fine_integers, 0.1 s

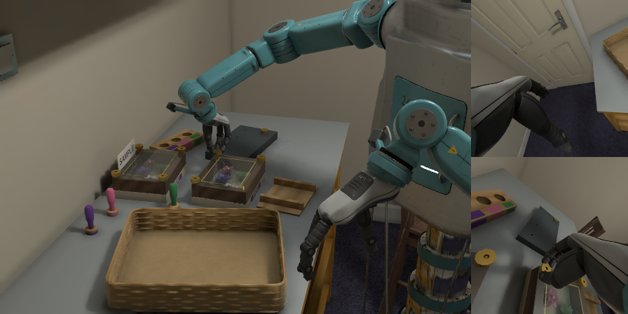R 316 -602 864, 0 0 -100, -89 -45 0, 16, tips 15 31 124, 24 61 125, 7 65 125. L 478 232 1056, 0 0 -100, -100 0 0, 96, tips 15 12 123, 21 -106 124, 4 -106 125. Base. Camera 917 810 1547, -39 -82 -42, -90 43 -1
31597,-60184,86404,26705,-16490,51,1640,1499,3147,12378,2418,6116,12549,659,6458,12547,47839,23236,105642,-22211,22210,5,9600,1521,1199,12310,2118,-10566,12424,411,-10620,12530,0,0,0

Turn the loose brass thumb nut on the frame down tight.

31715,-60023,86404,26036,-17525,49,350,1499,3047,12378,2318,6116,12549,659,6558,12546,47821,23306,105611,-22219,22219,-4,9600,1521,1198,12310,2118,-10566,12424,411,-10620,12530,-19,7,-1
